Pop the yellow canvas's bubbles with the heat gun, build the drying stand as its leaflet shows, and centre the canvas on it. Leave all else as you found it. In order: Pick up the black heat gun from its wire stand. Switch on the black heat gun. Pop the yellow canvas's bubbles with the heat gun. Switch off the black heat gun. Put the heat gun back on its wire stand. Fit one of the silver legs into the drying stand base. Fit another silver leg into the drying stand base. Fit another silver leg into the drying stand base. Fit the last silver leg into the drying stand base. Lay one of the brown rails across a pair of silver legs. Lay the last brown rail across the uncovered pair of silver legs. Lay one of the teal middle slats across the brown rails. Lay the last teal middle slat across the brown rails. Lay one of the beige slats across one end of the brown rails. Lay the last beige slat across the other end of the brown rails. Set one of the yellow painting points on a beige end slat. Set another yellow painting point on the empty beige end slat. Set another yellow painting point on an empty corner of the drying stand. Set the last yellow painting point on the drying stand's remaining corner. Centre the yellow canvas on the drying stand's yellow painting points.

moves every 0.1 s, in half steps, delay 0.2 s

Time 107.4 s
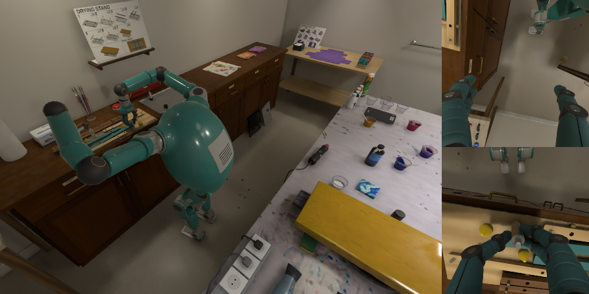C542 R358701530500600500455500411010t500487645i512514646m488513646e403644590 L349665419500600500589500455126t500575645i512426646m488426647e398630367

Rm500489496
Rt500514494i500488496
Rt500513494m500490496
hold
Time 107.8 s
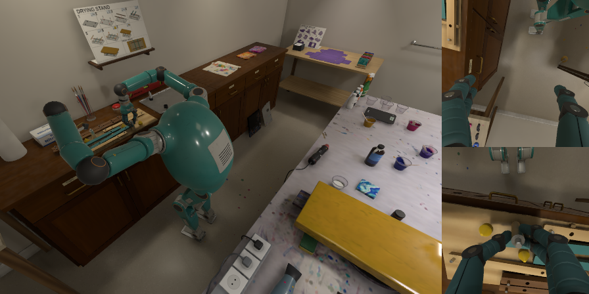C542 R358701530500600500455500411010t500487645i512514646m488513646e403644590 L349665419500600500589500455126t500575645i512426646m488426647e398630367

Ri500489495
hold
Rt500512495i500489496
R500494500
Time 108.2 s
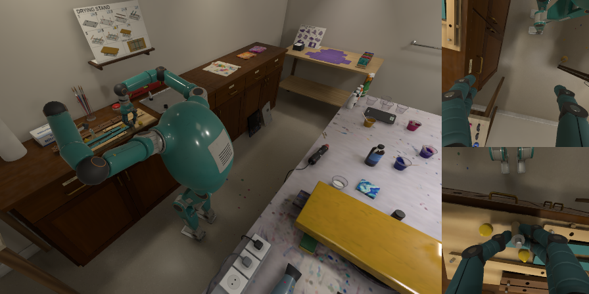C542 R358701530500600500455500411010t500487645i512514646m488513646e403644590 L349665419500600500589500455126t500575645i512426646m488426647e398630367

R500470500
R500442500
R500424500e507456489
R501420502e510454492
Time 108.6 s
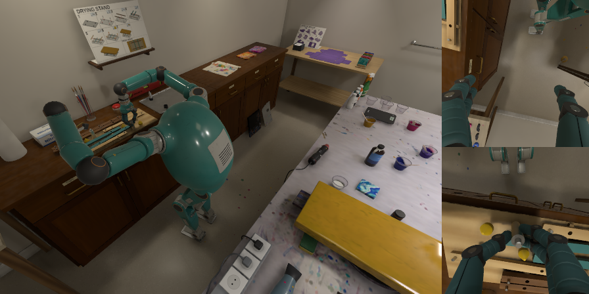C542 R358696530500600500455500411010t500487645i512514646m488513646e403641589 L349665419500600500589500455126t500575645i512426646m488426647e398630367

R509422519e518460503
R520434541e529472522
R533454564e547484548
R545482582e560498563
